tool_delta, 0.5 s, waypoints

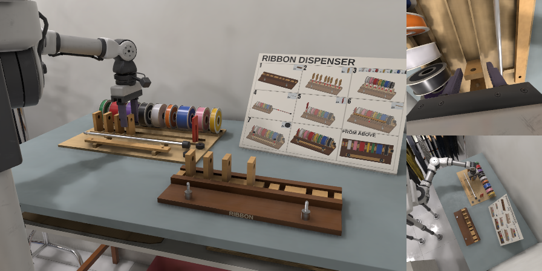R -246 323 1072, 0 100 0, -35 0 -94, 56. Base. Camera 383, -1 33 94, 100 2 0

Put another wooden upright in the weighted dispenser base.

R500499505500500500474 B500500500
